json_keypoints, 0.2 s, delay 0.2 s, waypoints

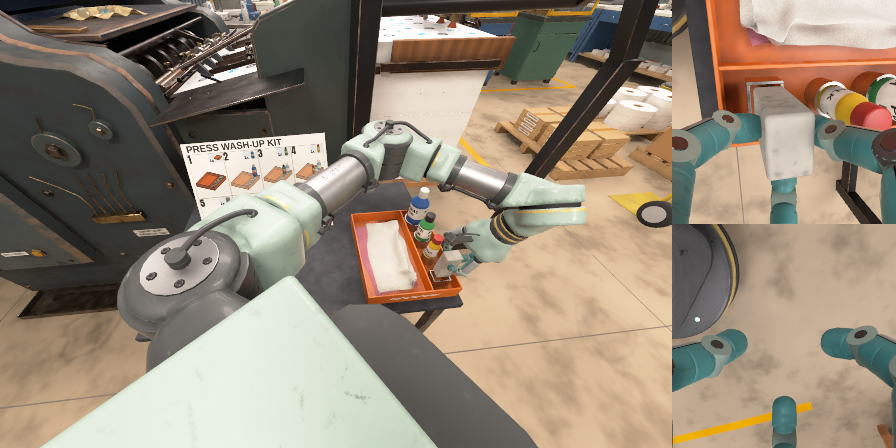R 302 -354 202, 0 -1 -100, 8 -100 1, 55, tips 0 -35 146, 31 18 146, -31 18 146. L 499 98 121, 0 28 -96, 9 96 28, 26, tips 0 22 146, 20 -12 147, -15 -9 146. Base. Head 49 48. Camera 77 57 597, 44 50 -75, 75 -66 0
{"right": {"points": [301.6, -352.4, 321.8, 298.9, -316.5, 201.3, 305.2, -391.4, 202.3], "thumb": [0.0, -35.4, 146.3], "index": [31.2, 17.7, 146.4], "middle": [-30.6, 18.0, 146.2]}, "left": {"points": [499.0, 65.1, 236.5, 501.3, 120.5, 127.6, 497.3, 76.4, 114.8], "thumb": [0.0, 22.1, 145.8], "index": [20.0, -11.8, 146.7], "middle": [-15.3, -9.1, 145.9]}, "base": [0.0, 0.0, 0.000], "head": [0.853, 0.839]}

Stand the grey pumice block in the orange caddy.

{"right": {"points": [301.7, -352.2, 321.9, 299.0, -316.0, 201.4, 305.3, -391.4, 202.4], "thumb": [0.0, -35.8, 146.3], "index": [31.8, 18.3, 146.4], "middle": [-30.5, 18.0, 146.2]}, "left": {"points": [500.5, 65.8, 226.0, 501.8, 113.6, 114.8, 499.2, 83.7, 106.3], "thumb": [1.0, 6.2, 139.1], "index": [-2.0, 7.2, 130.7], "middle": [-4.3, -3.1, 140.9]}, "base": [-0.1, 0.0, 0.000], "head": [0.856, 0.839]}
